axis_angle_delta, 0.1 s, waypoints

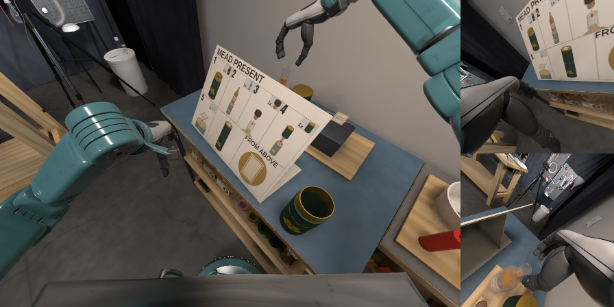R 682 -190 259, 0 0 -100, 75 66 0, 47, tips 15 16 124, 21 78 125, 4 78 126. L 433 159 124, 0 0 -100, -100 0 0, 96, tips 15 12 123, 21 -106 124, 4 -106 125. Base. Camera 162 -1 498, 58 -1 -81, -2 -100 0

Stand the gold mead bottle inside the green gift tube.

right position: -0.1 -0.1 -0.9; rotation: 0.05 0.03 -1.00 0.5; gripper: 3.9; thumb: 0.0 0.5 0.0; index: 0.0 -0.5 0.0; middle: 0.0 -0.6 -0.1
left position: 0.0 0.0 0.0
base: 0.0 0.0 0.0
